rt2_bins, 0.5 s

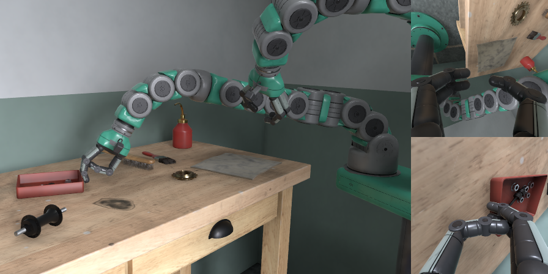R 978 -298 16, 50 -1 -87, 87 -1 50, 0, tips 0 28 105, 12 21 146, -12 21 146. L 577 -96 209, -26 -52 -81, 50 -79 35, 29, tips 0 24 129, 12 -22 131, -12 -23 131. Camera 1131 804 357, -39 -90 -20, -92 40 2

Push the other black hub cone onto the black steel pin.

0 122 128 134 129 128 128 255 128 128 128 128 129 130 128 129 129 128 128 128 128 128 128 195 128 128 128 128 128 128 128 128 128
